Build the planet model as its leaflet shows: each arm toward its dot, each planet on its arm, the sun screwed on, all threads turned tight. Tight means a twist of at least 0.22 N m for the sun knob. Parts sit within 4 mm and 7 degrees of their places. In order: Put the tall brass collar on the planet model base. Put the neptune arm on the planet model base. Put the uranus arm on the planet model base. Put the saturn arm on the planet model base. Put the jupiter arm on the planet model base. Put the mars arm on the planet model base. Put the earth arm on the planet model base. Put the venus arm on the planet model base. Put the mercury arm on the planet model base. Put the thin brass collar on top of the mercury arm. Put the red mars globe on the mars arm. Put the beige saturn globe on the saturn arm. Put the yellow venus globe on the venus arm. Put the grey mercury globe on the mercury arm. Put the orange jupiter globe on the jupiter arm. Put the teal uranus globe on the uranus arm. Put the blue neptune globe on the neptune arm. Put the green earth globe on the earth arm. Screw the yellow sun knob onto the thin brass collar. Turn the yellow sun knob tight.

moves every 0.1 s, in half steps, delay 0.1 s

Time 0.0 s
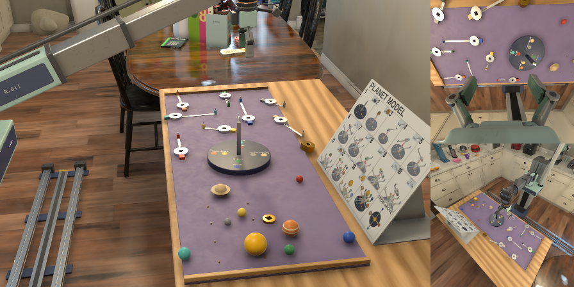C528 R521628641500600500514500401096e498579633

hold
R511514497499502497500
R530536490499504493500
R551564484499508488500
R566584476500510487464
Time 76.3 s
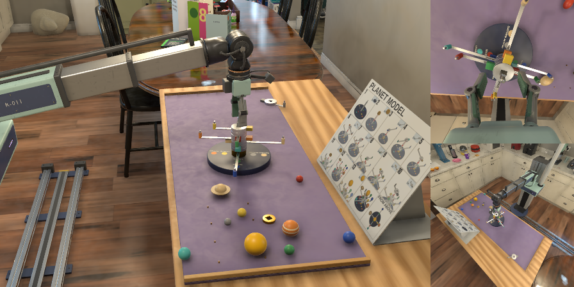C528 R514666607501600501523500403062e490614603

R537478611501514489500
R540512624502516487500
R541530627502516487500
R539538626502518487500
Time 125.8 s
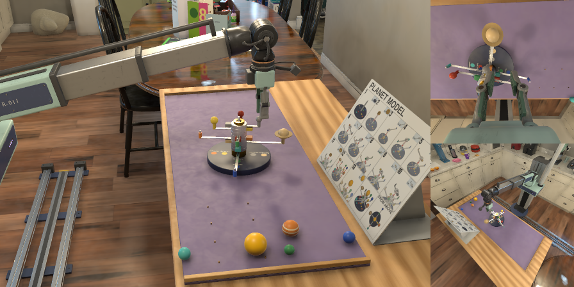C528 R531658592501600502514502401033e505605591

R519544371499500502523
R519546371
R519544371
R519544371498500499500
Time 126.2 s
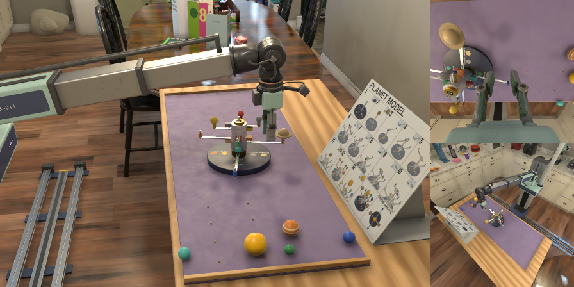C528 R534665570500600502514502401037e509611572

R518544370
R518546370
R519544371
R518544372497500501500
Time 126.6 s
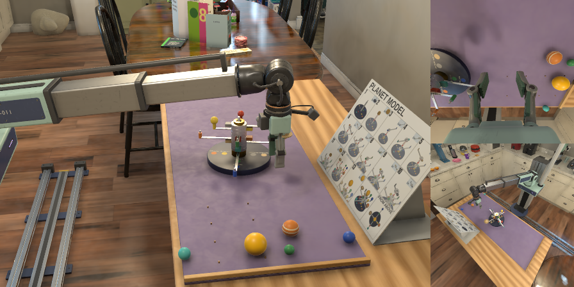C528 R537672548501600502514501401056e511618553

R518546372
R519544371
R518544372
R517540383
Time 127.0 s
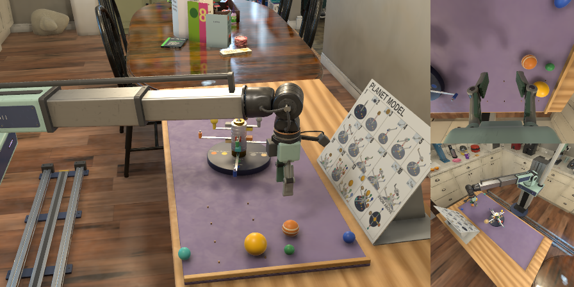C528 R540680527500600501514501401056e515624534

R513534401
R509522435
hold
hold
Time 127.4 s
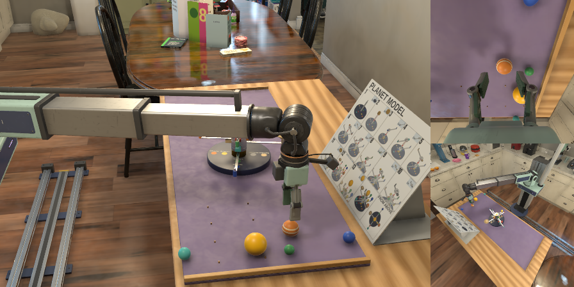C528 R542685511500600501514501401056e518630518

hold
hold
R500522500
R500544500
R500560500
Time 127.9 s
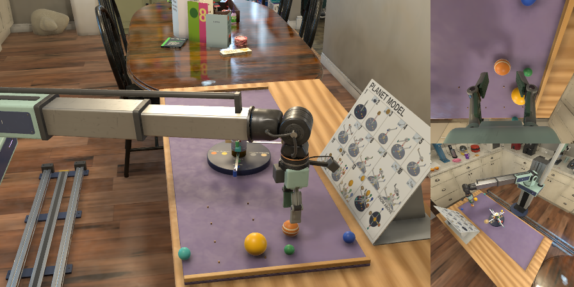C528 R542687511500600500514500401056e518631517

R500560500500500500492
R500550500
R500540500
R500524500
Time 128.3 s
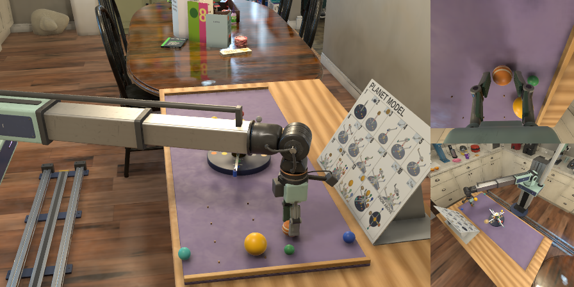C528 R542697511500600500514500401048e518639517

hold
hold
R500502500500500500494
hold
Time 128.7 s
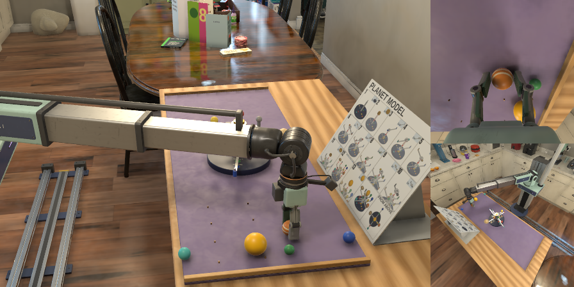C528 R542699511500600500514500401048e518642517

hold
hold
R500500500500500500460
R500500500500500500460
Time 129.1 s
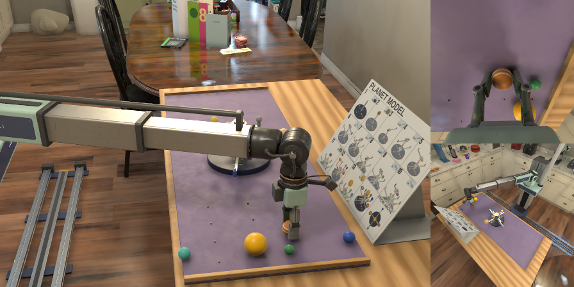C528 R542699511500600500514500401040e518642517

R500500500500500500490
R500500500500500500490
R500500500500500500490
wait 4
R497468505
R492440516
R474424545
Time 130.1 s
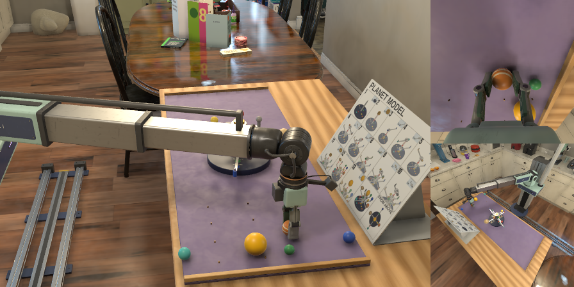C528 R542698511500600500514500401039e518641517

R454430576
R440444600
R433448612
R431454613
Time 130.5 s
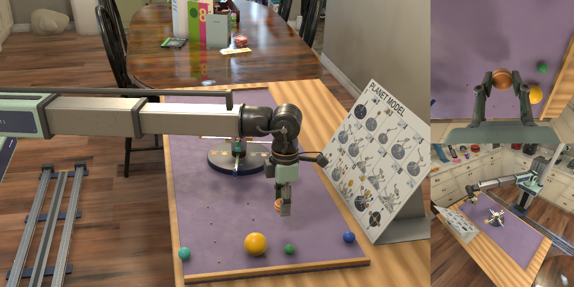C528 R536686521500600500514500401039e512631527

R432456616
R433456614
R432458616
R432458616
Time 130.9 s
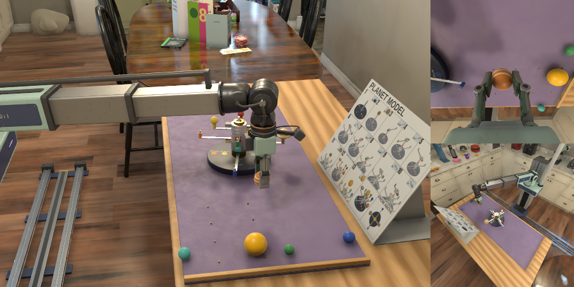C528 R525678540500600500514500401039e500624544

R430456615
R430456615
R433458614
R433458614
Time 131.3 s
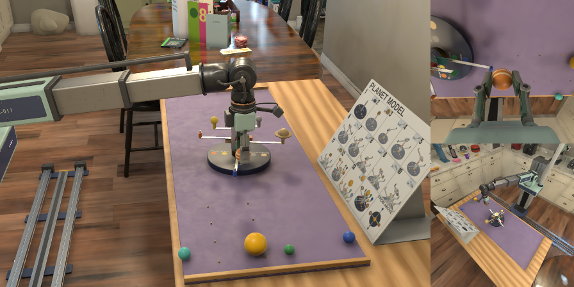C528 R513671560501600500514500401039e488618561

R433458614
R432456616
R430458615
R430464615
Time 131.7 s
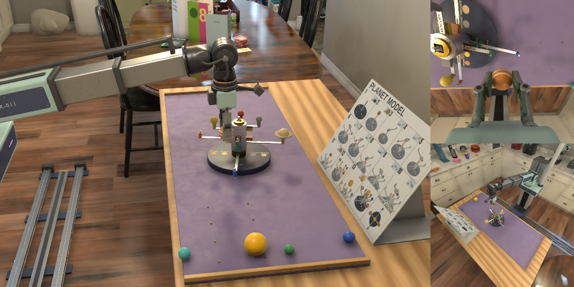C528 R502664579501600500514500401039e477612578

R430474615
R433500612
R438528603
R454558577
